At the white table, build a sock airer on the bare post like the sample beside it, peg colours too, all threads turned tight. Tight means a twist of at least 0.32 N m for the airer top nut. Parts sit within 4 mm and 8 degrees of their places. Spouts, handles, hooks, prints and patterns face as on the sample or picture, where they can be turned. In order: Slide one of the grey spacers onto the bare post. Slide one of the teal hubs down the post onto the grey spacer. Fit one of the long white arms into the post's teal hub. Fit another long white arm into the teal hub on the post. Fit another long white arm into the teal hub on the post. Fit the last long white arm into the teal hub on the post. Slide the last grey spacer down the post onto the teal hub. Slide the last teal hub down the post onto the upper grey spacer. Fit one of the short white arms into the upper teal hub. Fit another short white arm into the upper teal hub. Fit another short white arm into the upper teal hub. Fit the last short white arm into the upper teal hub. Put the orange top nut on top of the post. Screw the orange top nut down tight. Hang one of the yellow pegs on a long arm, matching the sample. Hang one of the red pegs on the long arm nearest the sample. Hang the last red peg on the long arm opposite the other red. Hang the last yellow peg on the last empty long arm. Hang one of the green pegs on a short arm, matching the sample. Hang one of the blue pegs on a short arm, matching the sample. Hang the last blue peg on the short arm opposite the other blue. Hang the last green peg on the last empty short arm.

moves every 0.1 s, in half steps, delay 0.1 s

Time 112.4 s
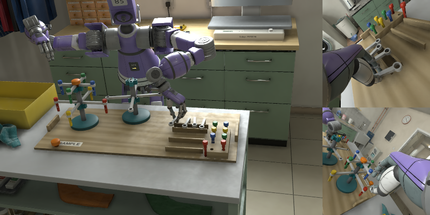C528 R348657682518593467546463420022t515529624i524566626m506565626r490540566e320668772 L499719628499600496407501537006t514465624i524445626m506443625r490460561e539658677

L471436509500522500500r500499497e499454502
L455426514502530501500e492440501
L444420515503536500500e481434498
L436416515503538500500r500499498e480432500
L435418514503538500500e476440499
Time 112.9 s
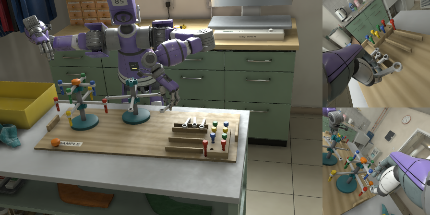C528 R348656683518593467546462420022t515529624i524566626m506565626r490540566e320668772 L490702630499600497417501555006t514465624i524445626m506443625r490459558e537646677

L436414509501536498500
L435414507501536498500
L434414508503538500500
L433420513503538500500
L430428520500538500500e467458501
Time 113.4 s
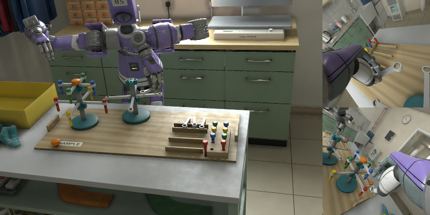C528 R348657682518593467546463420022t515529624i524566626m506565626r490540566e320668772 L473680633500600499440501580006t514465624i524445626m506443625r490458556e530633677

L426438530500538500500e467460501
L423454540501536498500e462466497
L419466549503536500500
L422482552503534500500
L433494550501530498500
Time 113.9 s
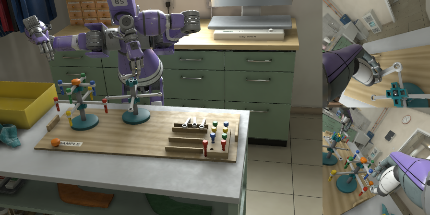C528 R348657683518593467546463420022t515529624i524566626m506565626r490540566e320668772 L454666641501600500469500595006t514465624i524445626m506443625r490458556e521624676

L453508537500522500500t504480493r500499499
L470516523500516500500
L487514510
L498506503502502501500
L500500500
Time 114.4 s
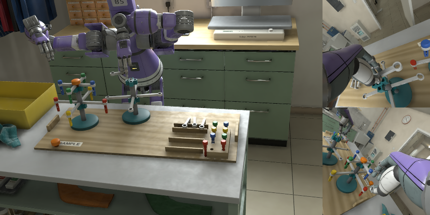C528 R348657682518593467546463420022t515529624i524566626m506565626r490540566e320668772 L442667649502600500487500599006t515465624i524445626m506443625r490457556e514623674

hold
hold
hold
L500506500493502500500t504475489i496514494m499511494
L502510501488504499500t504473488m499512494
